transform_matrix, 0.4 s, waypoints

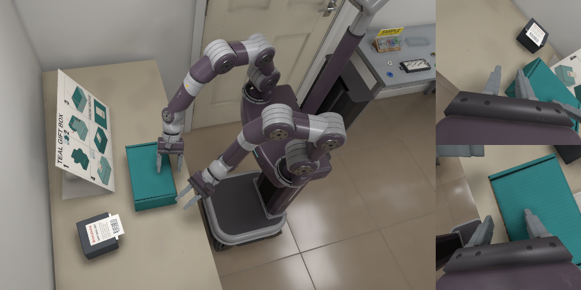R 474 21 97, 16 54 -83, 98 -19 7, 67. L 457 176 122, 76 27 -59, 51 -81 29, 32. Base. Camera 620 619 1270, -26 -48 -84, -95 28 14
right matrix: 0.124 0.979 0.164 0.474 0.820 -0.194 0.539 0.021 0.559 0.068 -0.826 0.097; gripper: 0.067
left matrix: 0.402 0.507 0.762 0.457 0.516 -0.813 0.269 0.176 0.756 0.285 -0.589 0.122; gripper: 0.032
base: 0.000 0.000 0.000

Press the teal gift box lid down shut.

right matrix: 0.136 0.980 0.148 0.472 0.821 -0.195 0.537 0.021 0.554 0.048 -0.831 0.089; gripper: 0.066
left matrix: 0.276 0.661 0.698 0.458 0.747 -0.604 0.277 0.207 0.605 0.445 -0.660 0.126
base: 0.000 0.000 0.001
